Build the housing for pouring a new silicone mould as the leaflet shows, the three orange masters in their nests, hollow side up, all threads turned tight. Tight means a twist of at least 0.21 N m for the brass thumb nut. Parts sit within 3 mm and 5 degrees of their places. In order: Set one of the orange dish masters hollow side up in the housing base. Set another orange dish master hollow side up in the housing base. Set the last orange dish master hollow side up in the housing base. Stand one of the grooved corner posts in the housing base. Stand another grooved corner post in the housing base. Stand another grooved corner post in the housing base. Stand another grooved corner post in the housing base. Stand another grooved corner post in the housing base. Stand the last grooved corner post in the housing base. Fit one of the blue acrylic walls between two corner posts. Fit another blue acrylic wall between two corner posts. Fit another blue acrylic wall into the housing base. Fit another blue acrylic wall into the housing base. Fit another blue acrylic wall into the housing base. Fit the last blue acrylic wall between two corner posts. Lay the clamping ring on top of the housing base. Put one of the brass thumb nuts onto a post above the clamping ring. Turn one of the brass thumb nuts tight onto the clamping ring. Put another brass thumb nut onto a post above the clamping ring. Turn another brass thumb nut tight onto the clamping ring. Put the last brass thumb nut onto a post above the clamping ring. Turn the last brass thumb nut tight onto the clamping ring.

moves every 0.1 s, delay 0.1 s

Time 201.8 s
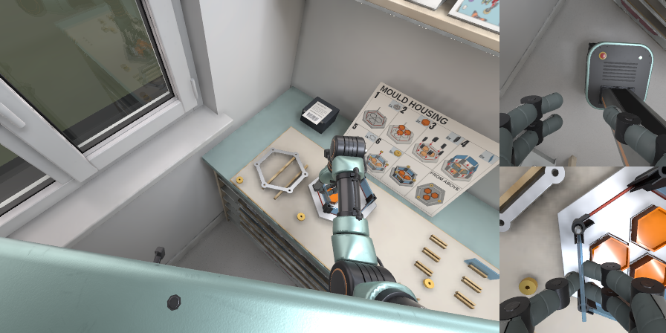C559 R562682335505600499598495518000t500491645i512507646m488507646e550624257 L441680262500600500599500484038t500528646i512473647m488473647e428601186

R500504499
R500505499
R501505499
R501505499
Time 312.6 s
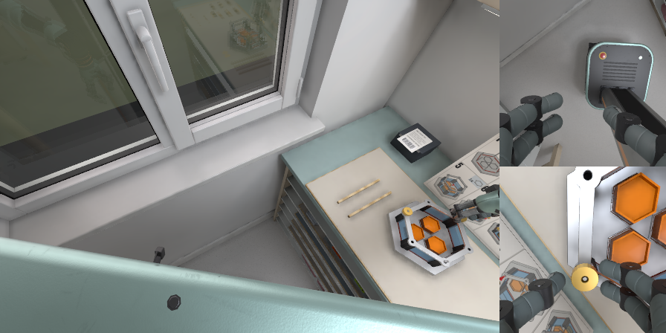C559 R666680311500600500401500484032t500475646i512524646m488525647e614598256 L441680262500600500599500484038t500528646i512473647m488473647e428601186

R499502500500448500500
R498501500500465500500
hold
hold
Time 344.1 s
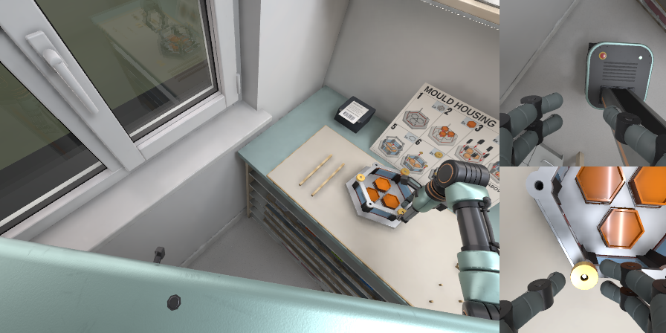C559 R620679315500600500563500577033t500475645i512524646m488525647e599617239 L441680262500600500599500484038t500528646i512473647m488473647e428601186

R500499499500444500500
R500499499500444500500
R500499500500442500500
R500499500500443499500
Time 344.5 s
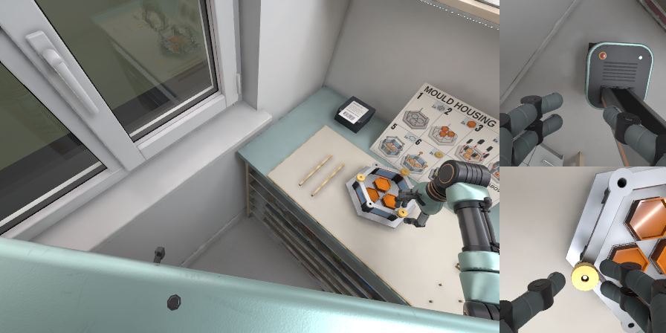C559 R620679315499600500476500597033t500475645i512524646m488525647e599616239 L441680262500600500599500484038t500528646i512473647m488473647e428601186

R500499500501444499500
R499499500501444500500
R500499499500443500500
R500499500500443500500
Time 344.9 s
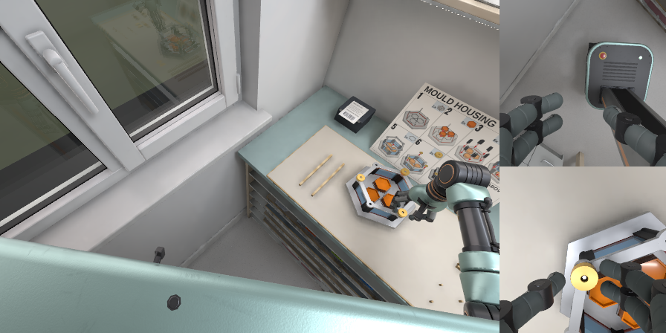C559 R621679315499600500412499548033t500475645i512524646m488525647e600616239 L441680262500600500599500484038t500528646i512473647m488473647e428601186

R499499500500444500500
R499499500500443499500
R499499500500443499500
R499500500500443500500
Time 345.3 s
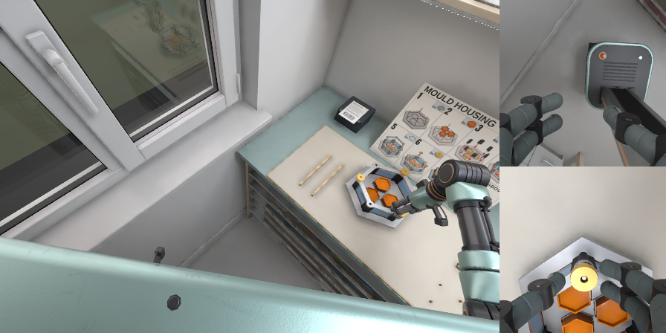C559 R621679315500600500405500470033t500475645i512524646m488525647e599617239 L441680262500600500599500484038t500528646i512473647m488473647e428601186

R499501500500442500500
R499503500501443500500
R499503500501455500500
R499501500500478500500
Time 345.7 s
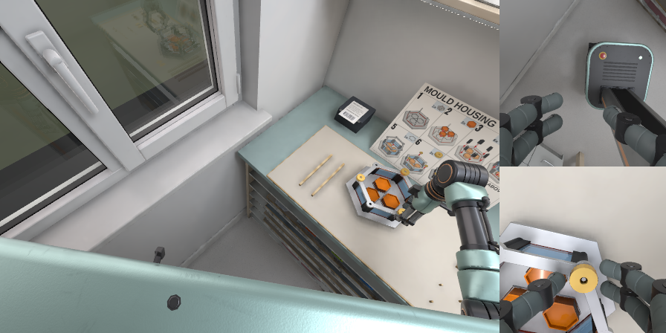C559 R620681316499600500453500412033t500475645i512524646m488525647e599617239 L441680262500600500599500484038t500528646i512473647m488473647e428601186

R499499500500493500500
hold
hold
R500498499500501499500t500505500i500495500m500495500
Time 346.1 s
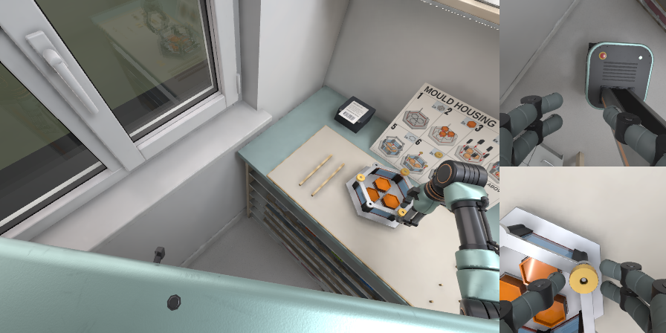C559 R620681316499600500458500409033t500475645i512524646m488525647e599617239 L441680262500600500599500484038t500528646i512473647m488473647e428601186

R500498499500502499500
R499499499500503500500t500505500m500495500
R499499499500505500500t500505500i500495500m500495500
R499499499500510500500t500501500i500495500m500495500
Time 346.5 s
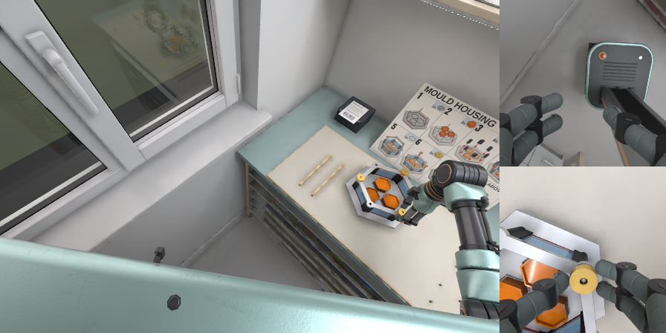C559 R620681316500600500454500411023t500479646i512519646m488519647e599617239 L441680262500600500599500484038t500528646i512473647m488473647e428601186

R500499499500517500500t500499500m500495500
R500499499500527500500t500502500i500499500m500499500
R500499499500537500500t500507498i500499499m500496498
R500499500500547500500t500510497i500495498m500493497
